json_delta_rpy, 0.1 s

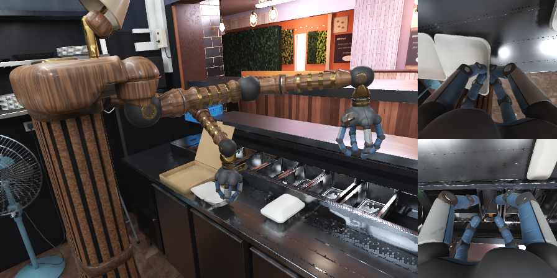R 725 -728 371, 1 -7 -100, 74 68 -4, 60, tips 0 -40 179, 39 0 179, 0 40 179, -40 0 179. L 461 -247 83, 2 9 -100, 60 -80 -5, 5, tips 0 11 179, 12 -2 179, 1 -13 178, -11 0 179. Camera -311 -1097 791, 59 74 -32, 76 -64 -9

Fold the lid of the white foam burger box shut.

{"right": {"position": {"x": 0.1, "y": 0.1, "z": 0.0}}, "left": {"position": {"x": 0.0, "y": 4.4, "z": 10.5}, "rotation": {"roll": -4.2, "pitch": 1.0, "yaw": -0.2}, "grip": 0.00}}
